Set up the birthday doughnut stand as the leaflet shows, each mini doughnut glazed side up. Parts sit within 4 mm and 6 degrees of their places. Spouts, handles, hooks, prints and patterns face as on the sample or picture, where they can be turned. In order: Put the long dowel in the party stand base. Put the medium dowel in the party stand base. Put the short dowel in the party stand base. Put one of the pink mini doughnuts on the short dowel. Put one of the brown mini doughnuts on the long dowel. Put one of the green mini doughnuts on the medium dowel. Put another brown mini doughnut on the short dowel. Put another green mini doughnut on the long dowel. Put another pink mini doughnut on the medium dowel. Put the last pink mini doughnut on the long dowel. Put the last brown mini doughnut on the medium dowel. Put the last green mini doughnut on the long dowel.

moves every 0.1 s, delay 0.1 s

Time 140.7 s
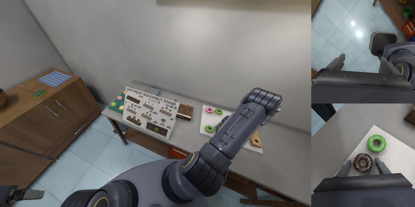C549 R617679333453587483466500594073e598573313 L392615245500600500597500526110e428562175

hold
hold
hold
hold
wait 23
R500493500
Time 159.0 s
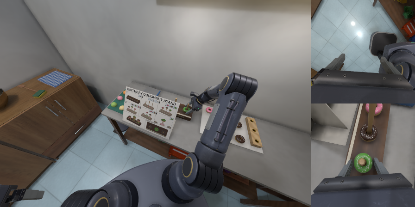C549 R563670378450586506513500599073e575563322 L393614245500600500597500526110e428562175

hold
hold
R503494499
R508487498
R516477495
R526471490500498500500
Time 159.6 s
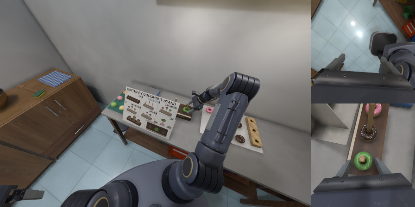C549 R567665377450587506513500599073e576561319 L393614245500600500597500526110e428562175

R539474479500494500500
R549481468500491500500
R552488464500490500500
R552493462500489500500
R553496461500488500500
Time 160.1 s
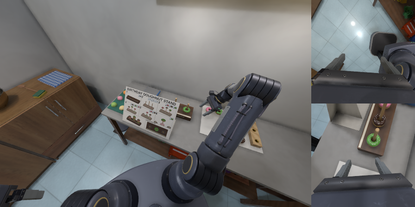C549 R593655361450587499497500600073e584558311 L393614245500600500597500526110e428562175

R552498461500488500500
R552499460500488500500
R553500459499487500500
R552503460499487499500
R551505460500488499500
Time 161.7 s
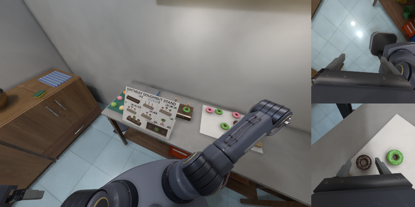C549 R647669320456587477454500589073e608583306 L392614245500600500597500526110e428562176

hold
R499499500
R498499500
hold
R499499500
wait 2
R499505500
R499511499
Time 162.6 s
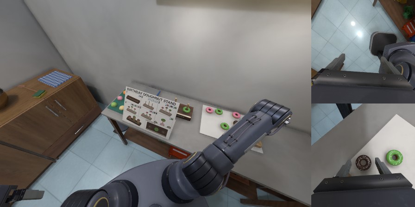C549 R647670320456587477454500589073e608583307 L392614245500600500597500526110e428562176

R499517499
R499519499
R499515500
R499508500
R499504500
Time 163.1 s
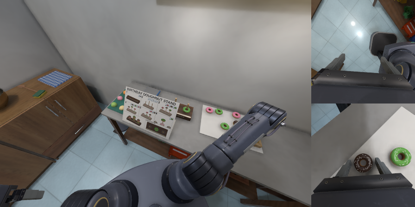C549 R646678320456587477454500589073e610588308 L392614245500600500597500526110e428562175

hold
hold
R499499500500500500479
hold
hold
hold
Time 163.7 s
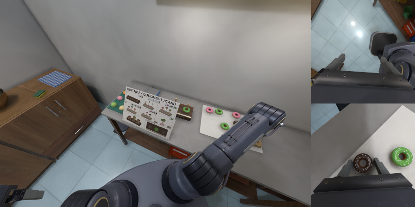C549 R646679320455587477454500589058e610588308 L392614245500600500597500526110e428562176

hold
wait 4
R499499499500500500496
R499499499500500500490
hold
R500499500
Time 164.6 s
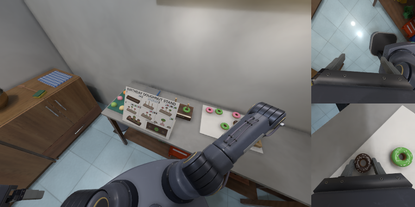C549 R646679320455587477454500589053e610588308 L392614245500600500597500526110e428562176

hold
R499499500500500500503
hold
hold
hold
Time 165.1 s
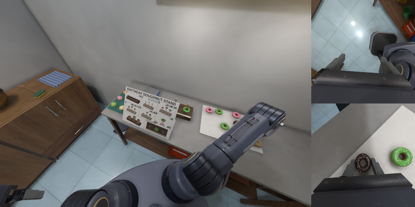C549 R646678320455587477454500589053e610588308 L392614245500600500597500526110e428562176

hold
hold
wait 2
R499493499
R499484500
R498470501
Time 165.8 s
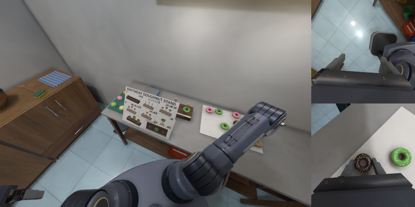C549 R646675320455587477454500589054e609586307 L392614245500600500597500526110e428562176

R495459502
R489448505
R480441510
R470445517
R462453522
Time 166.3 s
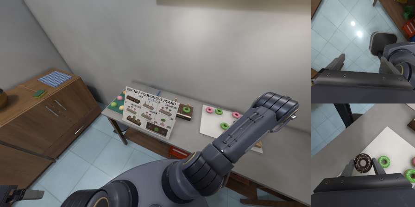C549 R638648325456587478454500589054e599567305 L392614245500600500597500526110e428562176

R455463526
R450471529500499501500
R445478531
R445486531500499500500
R443490533
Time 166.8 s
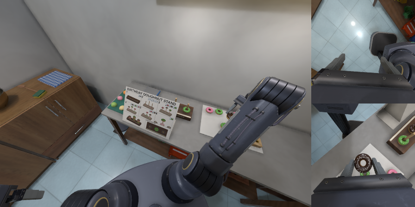C549 R610634341456587477453500588054e585553303 L392614245500600500597500526110e428562176

R443494533
R445498533
R444499533500499501500
R443499533
R444499532
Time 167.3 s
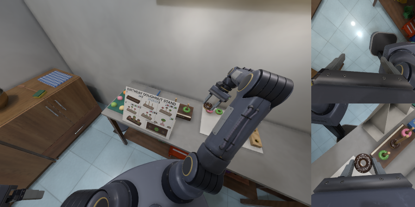C549 R579632360456587476452500588054e576551308 L393614245500600500597500526110e428562175

R445500532
R443500533
R443501533500499500500
R444503532
R445506532
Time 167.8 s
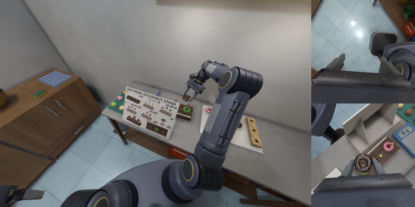C549 R548633378457587475451501587054e566556320 L393614245500600500597500526110e428562175

R445508532
R447513531501499500500
R448519530
R459527523
R474530515
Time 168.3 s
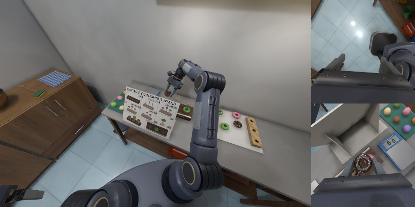C549 R520643395457587474450501587054e552570334 L393614245500600500597500526110e429562175

R488525507
R497517502
R501509499
hold
hold
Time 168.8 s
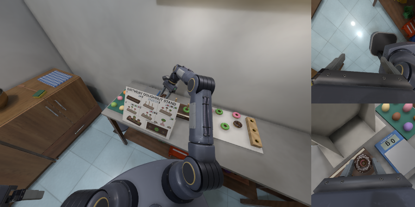C549 R517651397457587475450500587054e550575338 L393614244500600500597500526110e428562175

hold
hold
hold
R502499499
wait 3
R501503499
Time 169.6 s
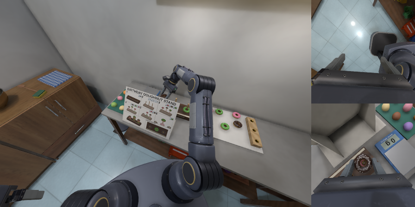C549 R517651397457587475450500587054e551574338 L393614245500600500597500526110e428562175

R501509499
R500517499
R500522499
R500521499
R500515499
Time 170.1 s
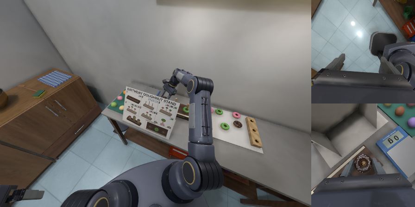C549 R517660397457587475450500587054e551578340 L393614245500600500597500526110e428562175

R500511499
R500507499500500500519
R501503499
hold
hold
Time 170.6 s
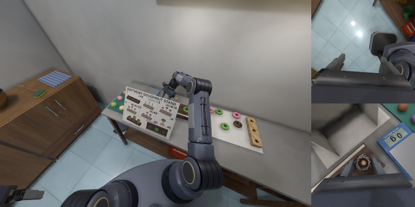C549 R517664396457587475450500587065e551580340 L393614244500600500597500526110e428562175

hold
hold
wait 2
R500492499
R500484499
R501470499
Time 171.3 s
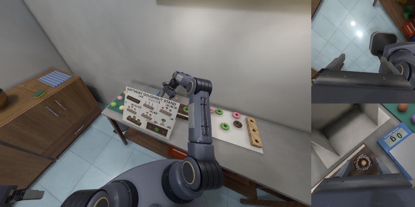C549 R517662396457587475450500587073e551578340 L393614244500600500597500526110e428562175

R505459497
R521456490
R540460482
R553471476500501501500
R558481473
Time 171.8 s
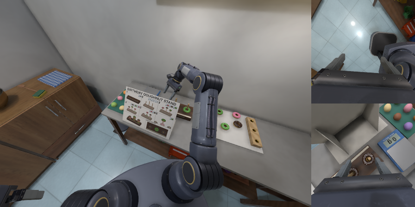C549 R532640390456587476451500587073e559565330 L393614244500600500597500526110e428562175

R559489473
R560493473
R562495471500501499500
R561496472
R561498472
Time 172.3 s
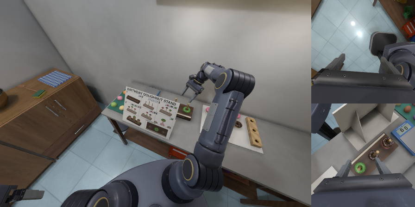C549 R562637376456587477452499588073e572557318 L393614245500600500597500526110e428561175

R559500473499500500500
R560502472499501500500
R560504473500501500500
R560506472
R560510472
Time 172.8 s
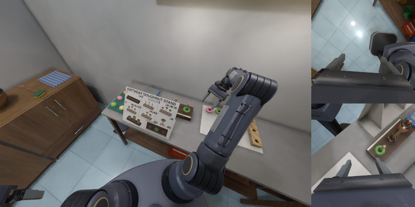C549 R595638361455586477453499588073e584560313 L393614245500600500597500526110e428562175

R558517474500501500500
R554523475
R550534477
R541542481500500499500
R527545487
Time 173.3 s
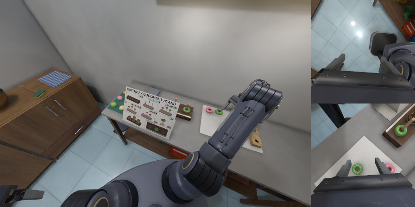C549 R625651348455586477454499589073e597574314 L392614245500600500597500526110e428562175

R514543493
R505531498
R501520500
R499509500
hold
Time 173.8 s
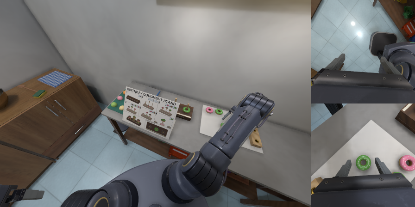C549 R631669345455586477454500589073e602584316 L392614245500600500597500526110e428562175

hold
hold
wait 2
R499499500
R498499500
hold
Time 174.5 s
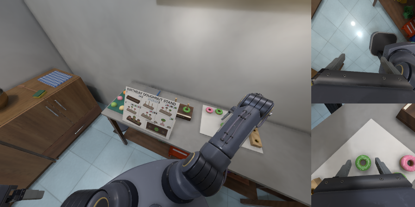C549 R631669345455587477454500589073e601583316 L392614245500600500597500526110e428562175

hold
hold
R500505499
R500511499
R499516499
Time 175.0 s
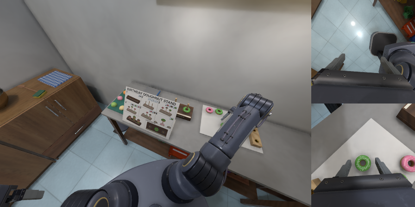C549 R631672345455587477454500589073e602584316 L392614245500600500597500526110e428562175

R499518499
R499515499
R500509499
hold
hold
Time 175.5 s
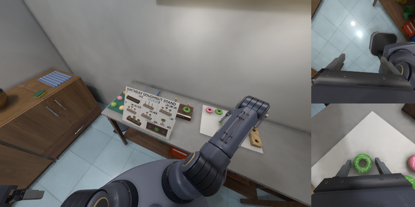C549 R631679345455587477454500589073e603588317 L392614245500600500597500526110e428562175

R499499500500501500479
hold
R500500499
hold
hold
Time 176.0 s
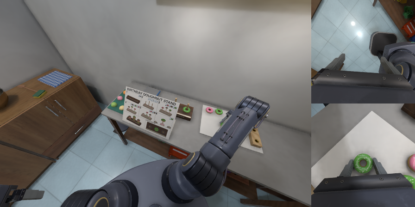C549 R631679345455586478455500589057e603588317 L392614245500600500597500526110e428562175

hold
hold
hold
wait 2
R499493499500499500496
R499485499500499500490
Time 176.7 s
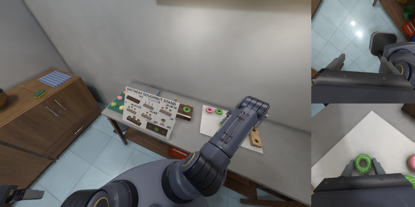C549 R631678345455586477454500589054e603588317 L392614245500600500597500526110e428562175

R499472500
R497461500
R493450501
R488442502
R485452502500500500503
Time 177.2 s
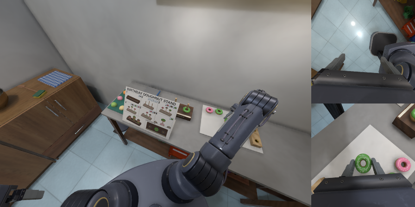C549 R628655345456587477454500589049e598574313 L392614245500600500597500526110e428562175

R491478501
R497496500
hold
hold
hold
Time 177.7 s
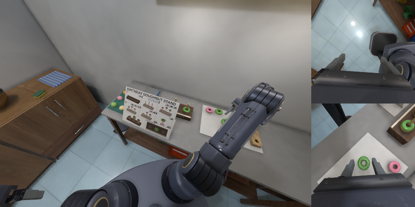C549 R626650346455587477454500589053e596570312 L392614245500600500597500526110e428562175

R497494500
R492488501
R484480502
R475474504
R462474507500499500500
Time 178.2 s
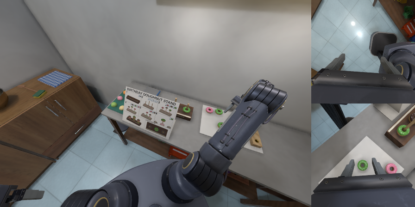C549 R619642347456587477454500589053e591564310 L392614245500600500597500526110e428562175

R450479510
R444487512500499500500
R443494513
R442498517500499500500
R443499521
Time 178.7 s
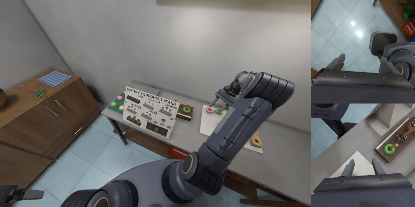C549 R589636354456587476452500588053e580552307 L393614245500600500597500526110e428562176

R445499525
R446499528500499500500
R449500531
R451500533500499501500
R451501536
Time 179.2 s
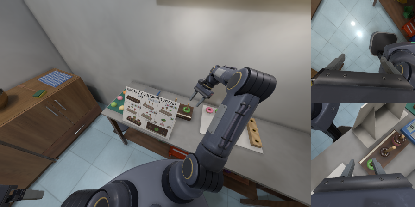C549 R560636371457587475451500587053e571554315 L393614245500600500597500526110e428562175

R455502535
R460504531
R468506525
R480506516501499500500
R488506509
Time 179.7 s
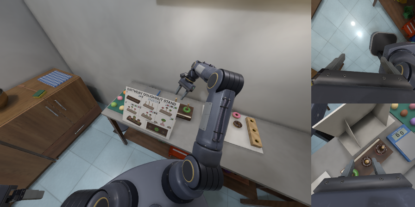C549 R541639386457587475450500587053e563562327 L393614245500600500597500526110e428562175

R496504503
hold
hold
hold
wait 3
R501499498
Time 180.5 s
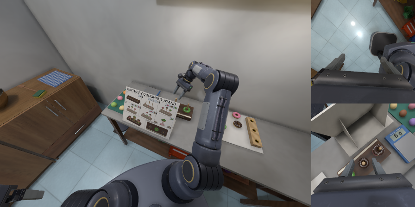C549 R540640387457587475450500586053e562563328 L393614245500600500597500526110e428562175

hold
R501499499
hold
hold
R503494498500500500520
R507489496
